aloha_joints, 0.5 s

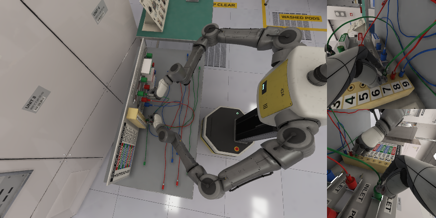R joints 62 36 -70 98 17 -36 -11, 759 32 1041, 87 1 -50, -2 100 0, 0, tips 17 39 134, 17 61 136, 7 49 68, -11 47 60. L joints 52 50 -79 88 14 -8 -6, 760 160 878, 79 1 -62, 0 100 0, 0, tips 17 -39 134, 20 -62 136, 7 -49 67, -11 -47 60. Torso joints 768. Base. Camera 546 369 1877, 12 -29 -95, -98 -16 -7
[0.900, 0.875, -1.372, 1.529, 0.243, -0.144, -0.106, 0.00, 0.017, -0.039, 0.134, 0.020, -0.062, 0.136, 0.007, -0.049, 0.067, -0.011, -0.047, 0.060, 1.079, 0.627, -1.216, 1.717, 0.297, -0.621, -0.186, 0.00, 0.017, 0.039, 0.134, 0.017, 0.061, 0.136, 0.007, 0.049, 0.068, -0.011, 0.047, 0.060, 0.768, 0.000, 0.000, 0.000]

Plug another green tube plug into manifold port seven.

[0.916, 0.851, -1.390, 1.470, 0.261, -0.110, -0.115, 0.00, 0.025, -0.074, 0.117, 0.025, -0.027, 0.117, 0.007, -0.049, 0.068, -0.011, -0.047, 0.060, 1.080, 0.617, -1.219, 1.666, 0.306, -0.584, -0.201, 0.00, 0.023, 0.072, 0.118, 0.024, 0.026, 0.118, 0.007, 0.049, 0.068, -0.011, 0.047, 0.061, 0.768, 0.000, 0.000, 0.000]
